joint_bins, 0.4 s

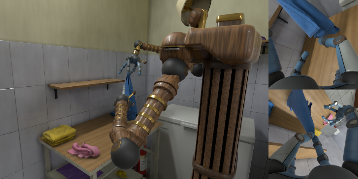R joints 52 104 -76 107 121 -75 -29, 634 -107 493, 1 45 -89, 6 89 45, 0, tips 0 -10 181, 116 0 177, 0 7 183, -116 0 177. L joints 90 51 -114 141 48 -38 89, 550 64 256, 57 -75 -35, -80 -60 0, 50, tips 0 35 179, 146 0 157, 0 -35 179, -146 0 158. Torso joints 380. Base. Camera -207 993 592, 57 -80 -17, -81 -58 3

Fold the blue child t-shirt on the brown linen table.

131 139 120 128 136 136 176 0 128 128 128 128 128 128 128 128 128 128 128 128 136 112 116 128 107 129 130 65 128 128 128 128 128 128 128 128 128 128 128 128 129 128 128 128
